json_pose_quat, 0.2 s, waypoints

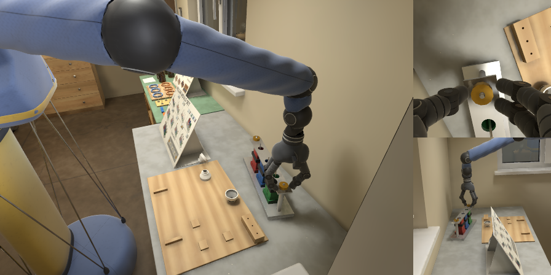R 891 -553 897, 0 -1 -100, -89 45 0, 37, tips 0 -30 176, 15 29 178, -15 29 178. Base. Camera 462 -1011 1471, 27 79 -54, 94 -34 -4
{"arm": {"position": [0.891, -0.553, 0.897], "rotation": [0.005, 0.523, -0.852, 0.003], "gripper": 0.037, "thumb": [0.000, -0.030, 0.176], "index": [0.015, 0.029, 0.178], "middle": [-0.015, 0.029, 0.178]}, "base": [0.000, 0.000, 0.000]}

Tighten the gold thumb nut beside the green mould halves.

{"arm": {"position": [0.892, -0.553, 0.897], "rotation": [0.005, 0.682, -0.732, 0.000], "middle": [-0.015, 0.030, 0.178]}}
